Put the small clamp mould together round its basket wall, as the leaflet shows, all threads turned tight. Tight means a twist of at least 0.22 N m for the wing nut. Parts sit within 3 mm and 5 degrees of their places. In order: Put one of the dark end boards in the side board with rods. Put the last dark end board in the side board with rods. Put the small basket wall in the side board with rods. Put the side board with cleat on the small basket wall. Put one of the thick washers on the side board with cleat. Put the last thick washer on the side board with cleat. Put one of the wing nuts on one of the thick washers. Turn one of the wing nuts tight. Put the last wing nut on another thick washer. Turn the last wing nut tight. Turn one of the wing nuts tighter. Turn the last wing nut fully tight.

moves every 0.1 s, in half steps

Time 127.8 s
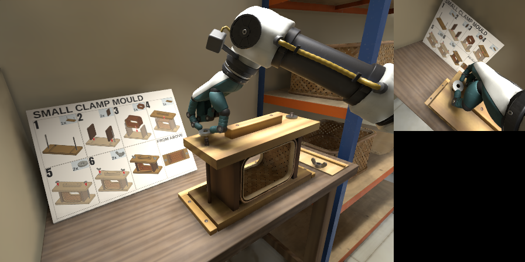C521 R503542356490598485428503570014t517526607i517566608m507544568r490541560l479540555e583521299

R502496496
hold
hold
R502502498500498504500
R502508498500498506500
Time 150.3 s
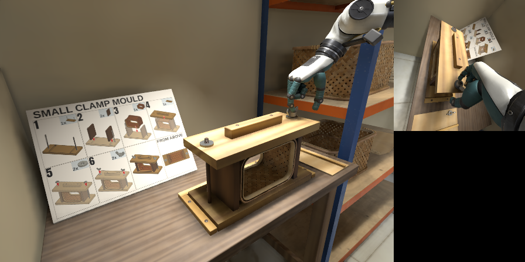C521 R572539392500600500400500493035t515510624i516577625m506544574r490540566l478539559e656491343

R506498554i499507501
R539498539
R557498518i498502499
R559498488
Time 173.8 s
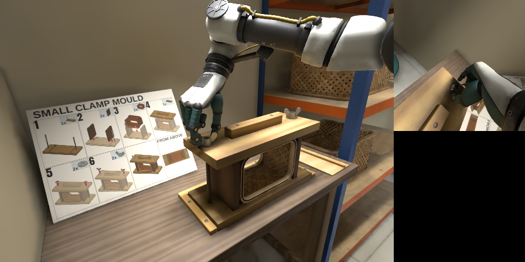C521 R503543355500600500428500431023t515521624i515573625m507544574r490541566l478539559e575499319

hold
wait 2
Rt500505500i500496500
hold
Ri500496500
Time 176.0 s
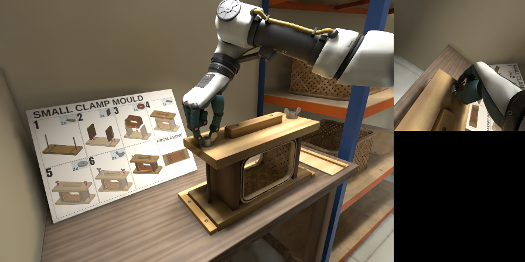C521 R503544355500600500414500450005t514532623i516561625m507544567r490540560l479540554e579506316

R502496498500542500500t505533485i506468484m500500497r500501497l500501498
R500496498500542500500t507533485i506468483m500500497l500501498
R500496498500542500500t509535483i507466481m500500497r500501498
R500496500502542500500m500501498l500501499
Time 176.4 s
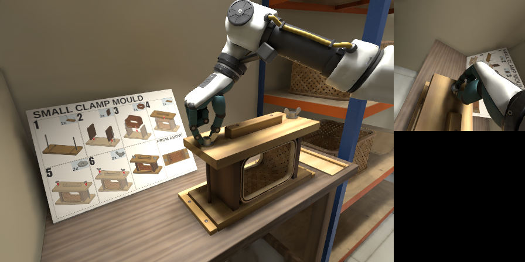C521 R503544355500600500403500474005t511532623i516560625m507544564r490541557l478541552e583513313

R500494500502542500500t510535483i506467482r500501499l500501499
R500494500502544500500
R502496500500544500500
R502496498500544500500
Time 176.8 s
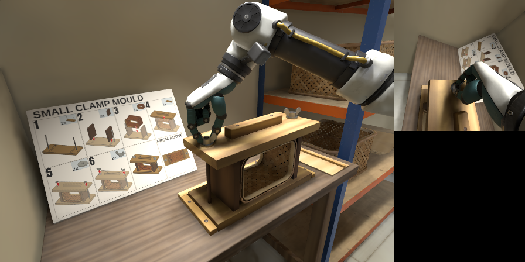C521 R503544355500600500400500503005t512532623i517560625m507545563r490542556l478542551e584517308

R502496498502542500500
R500494498502542500500t511535483i506467482r499501499
R502494498502542500500
R502494498500544500500
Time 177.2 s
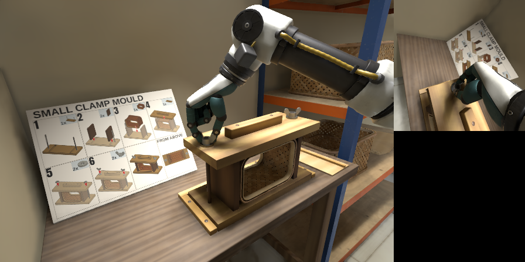C521 R503544355500600500404500529005t512532623i516560625m507545563r490543556l478542551e584520302

R502496498500544500500t512536482
R502496498500544500500
R502494498502542498500
R502494498502542498500
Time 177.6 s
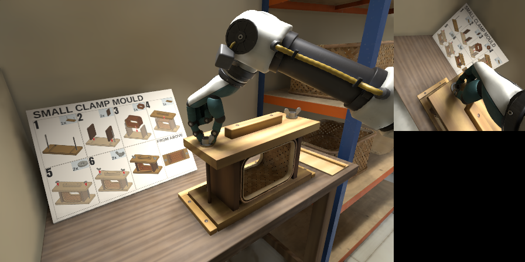C521 R503544355500600500416500555005t512532623i516560625m507545563r490543556l478542551e582521296

R502494498500542500500
R502494498500538500500
R502494498500528500500
R502494498502520498500
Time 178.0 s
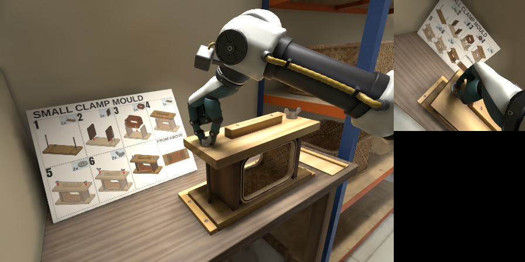C521 R503544355500600500430500572005t512532623i516560625m507545563r490543556l478542551e580521292

R502494498502516500500t513536482i506468483
R502494498500514500500
R502496498500514500500
R502494498500514500500
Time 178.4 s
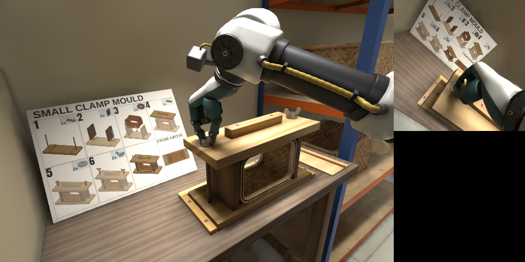C521 R503544355500600500437500578005t513532623i517560625m507545563r490543556l478542551e579521291

R502494496500516500500
R500494496500516500500
R500496496500516500500t514536482i506468483
R502494496500514500500
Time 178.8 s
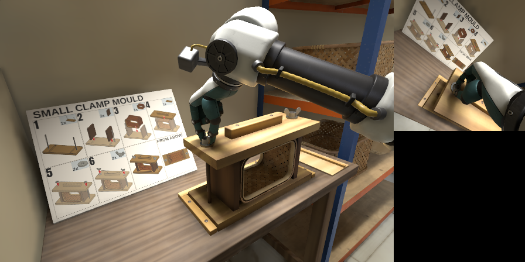C521 R503544355500600500445500583005t512532623i516560625m507545563r490543556l478542551e578520289

R502494498500514500500
R502494498500516498500
R502494496502516498500
R502494496502516500500
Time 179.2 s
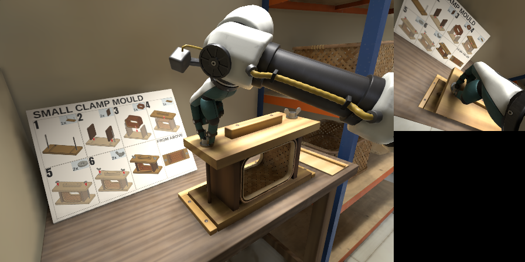C521 R503544355501600500452500588005t513532623i516560625m507545563r490543556l478542551e577519289

R502494496500516500500t515537481
R502496496500516500500
R502496498500516500500
R502494496500512500500
